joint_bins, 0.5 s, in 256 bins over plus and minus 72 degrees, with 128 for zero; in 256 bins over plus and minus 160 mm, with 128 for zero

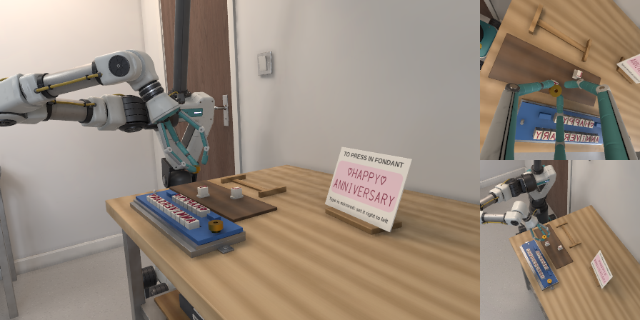R joints 127 71 -92 123 -72 73 -122, 502 -142 97, 23 41 -88, 97 -14 19, 27, tips 0 -22 200, 15 9 199, -19 11 200. Torso joints 144. Camera 1302 -502 268, -84 52 -19, 53 85 -4

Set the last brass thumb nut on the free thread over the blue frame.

119 154 131 125 138 134 83 37 128 128 128 128 128 128 128 128 128 128
